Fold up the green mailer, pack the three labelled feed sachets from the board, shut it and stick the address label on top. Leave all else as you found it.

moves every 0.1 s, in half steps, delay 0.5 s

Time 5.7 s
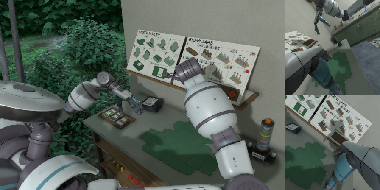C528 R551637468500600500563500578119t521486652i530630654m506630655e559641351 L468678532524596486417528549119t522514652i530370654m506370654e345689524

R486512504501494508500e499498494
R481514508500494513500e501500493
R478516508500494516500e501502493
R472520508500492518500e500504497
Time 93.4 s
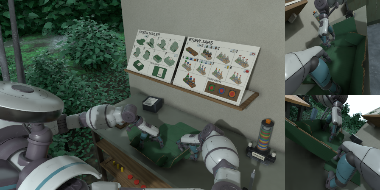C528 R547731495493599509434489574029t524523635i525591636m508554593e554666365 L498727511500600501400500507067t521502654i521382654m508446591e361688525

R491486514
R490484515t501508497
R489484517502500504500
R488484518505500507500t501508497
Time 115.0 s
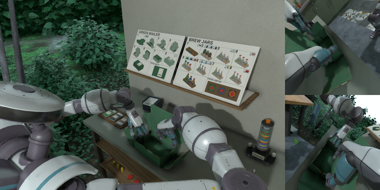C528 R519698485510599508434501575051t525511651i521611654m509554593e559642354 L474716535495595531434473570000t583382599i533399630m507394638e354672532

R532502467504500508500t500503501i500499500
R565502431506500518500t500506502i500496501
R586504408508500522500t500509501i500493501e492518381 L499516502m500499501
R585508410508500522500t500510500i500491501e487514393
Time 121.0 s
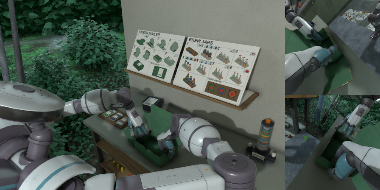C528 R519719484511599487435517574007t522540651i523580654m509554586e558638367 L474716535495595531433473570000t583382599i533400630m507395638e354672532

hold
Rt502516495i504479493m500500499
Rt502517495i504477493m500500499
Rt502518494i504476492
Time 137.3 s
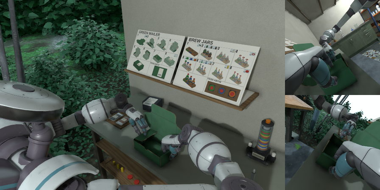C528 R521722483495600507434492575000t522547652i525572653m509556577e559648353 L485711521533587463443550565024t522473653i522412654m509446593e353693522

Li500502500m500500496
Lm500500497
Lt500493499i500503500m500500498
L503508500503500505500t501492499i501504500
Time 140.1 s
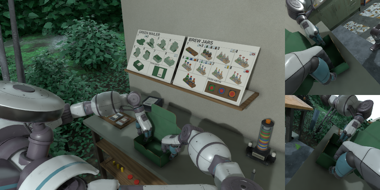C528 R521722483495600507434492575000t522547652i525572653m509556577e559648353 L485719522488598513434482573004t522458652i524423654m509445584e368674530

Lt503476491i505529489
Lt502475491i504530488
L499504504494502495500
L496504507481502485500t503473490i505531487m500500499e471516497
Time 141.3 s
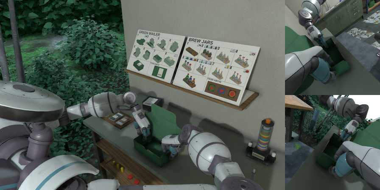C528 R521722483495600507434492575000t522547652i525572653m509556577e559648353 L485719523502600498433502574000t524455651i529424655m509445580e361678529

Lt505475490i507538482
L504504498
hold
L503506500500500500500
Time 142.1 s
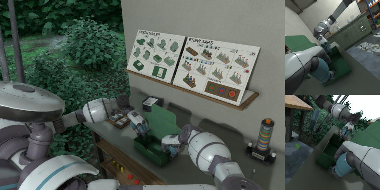C528 R521722483495600507434492575000t522547652i525572653m509556577e559648353 L484719524524593473438536569000t522452650i524423655m509445579e354689525

L504526498513500513500
L505528497516502516500t503475489i506537483
L507532495519502518500
L507532495516500516500
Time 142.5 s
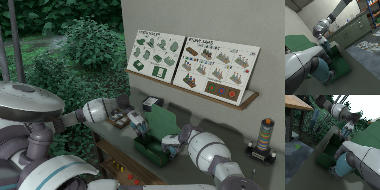C528 R521722483495600507434492575000t522547652i525572653m509557577e559648353 L484719524523594475437534570000t523451650i525423655m509445579e354688525

hold
hold
hold
L505534497t503483494i505528488m500499499
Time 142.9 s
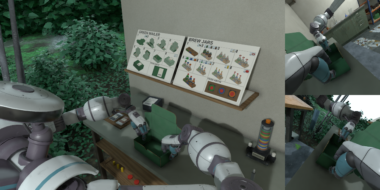C528 R521722483495600507434492575000t521547652i525572653m509556578e559648353 L483720524516597483435523572000t522449649i524424655m509445579e356685526

L505538497t502489496i504522491
L505540497503502505500t501492498i503518493
L505542497506502508500t501494499i503515495
L504540498506500508500t501494499i502512496
L503542500505500507500t501494499i502510497
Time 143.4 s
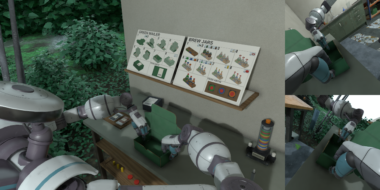C528 R521722483495600507434492575000t521547652i525572653m509556578e559648353 L483720524510599490434514573000t522448648i524426654m509445579e357683528

Lt501494499i501509498m500501502
L500534500t501494499i501508498
L499520502t500494498i500507498
L499510502e500494503
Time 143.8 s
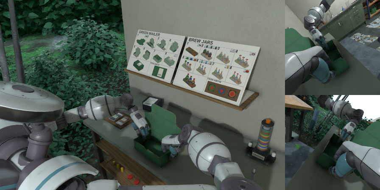C528 R521722483495600507434492575000t521547651i525572653m509556578e559648353 L484722524509599492434512574000t522451650i525428653m509444577e358683528

L499508502t501495498i501506498
Lt501493498i501507498
hold
Lt501494499
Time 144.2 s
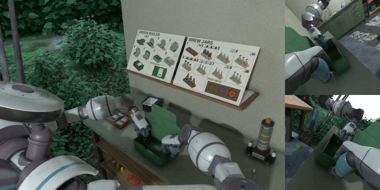C528 R521722483495600507434492575000t521547651i525572654m509557578e559648353 L484722523507600495434509574000t522454651i525429653m509443575e359682528

R502510501 L500508503
R502508510e500496513 L502506510i501508498
R506506521 L502504520499498502500t501494498
R509506539499498502500 L503504537
R512506551499496502500 L505504548500496500500t501493498i502509497
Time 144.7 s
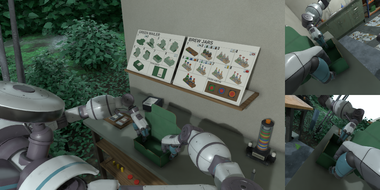C528 R521722483495600507434492575000t521547651i525572653m509557578e559648353 L484722523506600494434509574000t522454652i524428654m509444577e359681528

R513506563500494500500 L507504558500494500500
R513506566e492508566 L506504562
R513506563500496500500e491506565 L506504559500496500500i501509497
R511506553e491506555 L506504549502496501500
R507506532500498500500 L503504531
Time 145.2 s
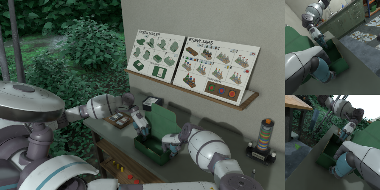C528 R522722486495600506434492575000t522546652i525572653m509556578e558647357 L484722527506600494433509574000t522454652i524428654m509444578e360681528

Rt501508498i501494499
L500504503500500500500
hold
Rt500506498i500494498 Lt501495498i501507498
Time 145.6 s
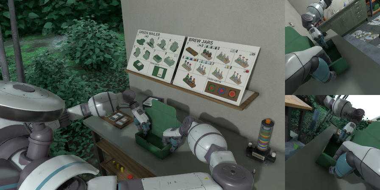C528 R524722500494600506431492572000t522546652i525572653m509556578e556649372 L486722539507600494430509571000t522454652i525429654m509444578e364679529

R503504500t500502499i500498499 L500502503t500498499i500502499
Rt500499500i500501500 L500500503t500501500i500499500
R504502498 L500498503
R501500498t500499500 L502496501t500501500
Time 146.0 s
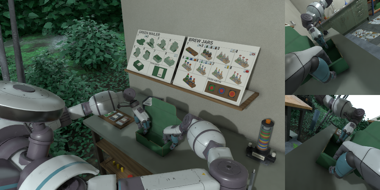C528 R525722503494600506431492572000t522547652i525572654m509556578e556650373 L486722542506600494430508571000t522454652i525429654m509444578e364679529

R501498498t500498500i500501500 L500494500t500501500i500499500
R500492500t500496500i500502500 L500490500t500503500i500498499
R500472500t500491501i499507500m500499504 L500472500t500508501i499493500m500501503
R498452499498500499500t500488501i498513500m500498509 L498452499502500501500t500512501i498487500m500503505
R500438497494498495500t500486501i498513500m500498509e502456507 L497438497506500505500t500514501i498487501m500502509e503462513
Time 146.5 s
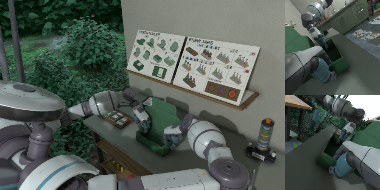C528 R525722503494600506431492572000t521546652i525574654m509556578e556650373 L486722542506600494430508571000t522455652i524426654m509444578e364679529

R504438495489498491500i498507500m500499509e501446514 L492438501510500510500m500501509e504454514
R519454487491498492500i499502500e502460501 L483454520508500509500t500506500m500499508e501462511
R535480477494498495500t500497500m500501504e503484487 L475480536505500507500
R532504480497500497500 L482504532
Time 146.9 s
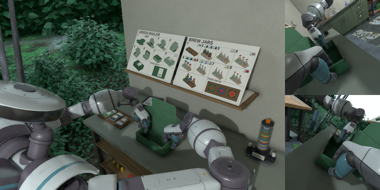C528 R525717503495600506431492572011t521537652i524582655m509555583e556648373 L486716542506600495430508571010t521463653i523419654m509446581e364677530

R515518491 L494518513m499499502
R501526498 L500526503
R499524502 L500524500m500500501
R500532500 L500526500
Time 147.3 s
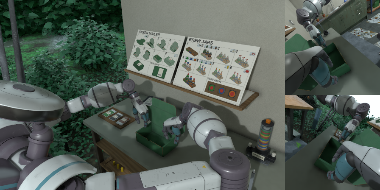C528 R528707501499600501430499571023t521528653i522589655m509554591e557640374 L483707545501600500429501571023t521472653i522411655m509447591e365670532

R501540498i500502501 L500534503i500501500
R503546500 L500540503i500501500
R503552500 L499544504
R503552500i499503501 L499544504i500501501
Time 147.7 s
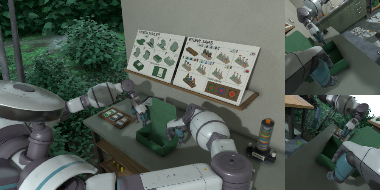C528 R531709499500600500430500571024t521527653i522588654m509555592e557641371 L482710548500600500429500571025t521473653i522410655m508446593e364670532

L499540504
R503540500i499505502e499496507 L499530504
R503530500e500490510 L499522504
R502528501 L499520504
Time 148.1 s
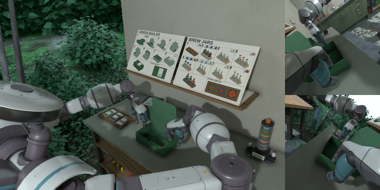C528 R530710499499600503430497571024t521527653i522588654m509555592e557643371 L482711547502600499429502571024t521473653i522411654m509446593e364672531

Ri499505501
hold
hold
R500498497498500499500 L509496492502494504500
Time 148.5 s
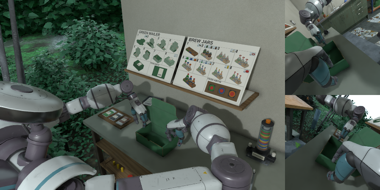C528 R530710499498600503430496571024t521527653i522588654m509555592e557643371 L482711547503600499429503570024t521473653i522411654m509446593e363672531

R499472494504502501500i499506501 L519474480502484504500e498482506
R505462488519506505500i499503500 L536474460502474504500e496484505
R512468476531510510500i500498499 L546484442502466501500
R517484470535510514500i500496499e504534407 L552502431502460501500
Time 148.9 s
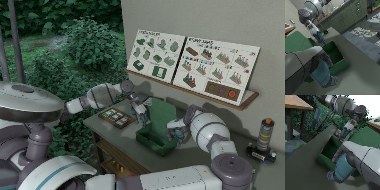C528 R531709499498600502430497571024t521527653i522588655m509555592e557642371 L481710547502600499429502571025t521473653i522410655m509446593e363672531

R522490474537510515500e500538412 L554510438502458501500i500499500
R532494480534512515500i500498500 L551532454503460505500
R547498481533512514500 L545558470504464511500
R578496487528514513500 L544574482506464515500
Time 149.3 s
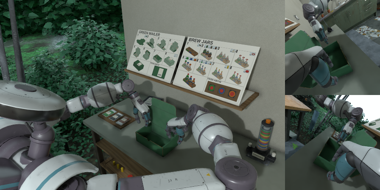C528 R531704497495599514433486573027t521527653i522593655m509555593e558644361 L488707541499600500418499558024t521473653i522411655m509446593e363670532

R602498496521516512500 L540584489506468515500
R601498529511512509500e496526520 L527578496505480509500
R577498561505506504500e500514562 L512562502502492504500
R522498570e501506568 L499536504
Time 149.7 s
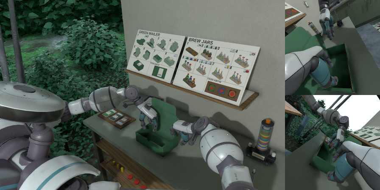C528 R536702494488593535440465572025t521527653i522590655m509555593e558650348 L497711531496600501407495535025t521473653i522410655m509446593e365671532

R478504552e500502541
R456504516e502494501 L492528504
R457504483e501492470 Li499497500
R455504470e500494459
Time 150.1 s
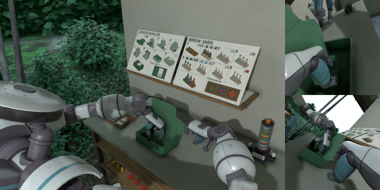C528 R555700496484587548449452571025t521527653i522589655m509555593e557658342 L504726529486599503403486518024t521473653i522412655m509446593e374675529

R448502478e500494466 Li499496501
R444504493e501492480
R444502505e501494496 Li499495502
R448502516i500501500e502492510
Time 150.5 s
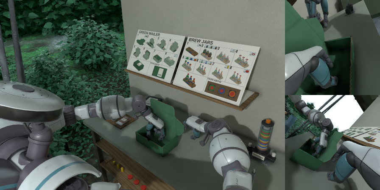C528 R551700504485587548450452572025t521527653i522589655m509555593e557658352 L504726529489599502402489517023t521473653i523413654m509446593e374676529

R451502527e502492523 Lm499499500
R457504540e502496535 Li499494501
R461502541i500502500e501498537 Li499493501
R460500498e501490496
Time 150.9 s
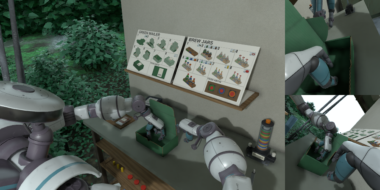C528 R540700499486587548450452572025t521527653i522588655m509555593e557657345 L504726529489599502402489517023t521473653i522413654m509446593e373676529

R457494454e501480452 L496528505502500507500
R473494451i499503500e501482452 L495528503i498493501m501501500
Ri499501500e501492480 Li498492501
Li498492502
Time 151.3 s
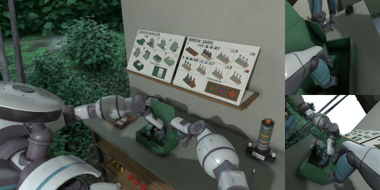C528 R530700505485586548450452572025t521527653i522588655m509555593e558655349 L504726529489599502402489517024t521473653i522413654m508445593e373676529

Ri500499500
R502504504
Li498490501
hold
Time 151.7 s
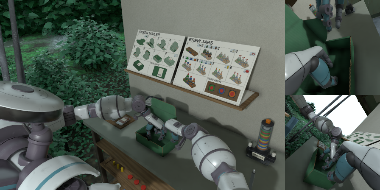C528 R523698498486586549450452572026t521527653i522590655m509555593e558652344 L504726529489599503402489517024t521473653i522412654m509446593e374676529

Li498490501
R505506504 Li498490501
hold
Li498489501
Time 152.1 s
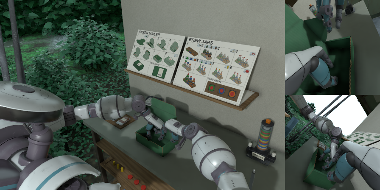C528 R523699498485586548450452572025t521527653i522590655m509555593e558652344 L504726529489599502402489517023t521473653i522413655m509446593e373676529

hold
L489508507500506503500
L477470509497516497500i498488501e477482509
R502502504 L471432510496524492500
L470404509496528486500i500503499
R491502505493502499500 L463414513496526483500i501508499
